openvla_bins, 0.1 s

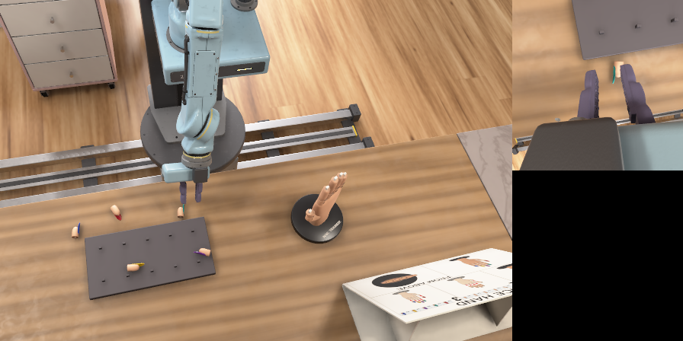R -146 63 1162, -8 90 43, -93 9 -35, 24. Base. Camera 1129, 10 -49 -87

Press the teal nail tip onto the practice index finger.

121 132 134 129 141 131 86 128 128 128
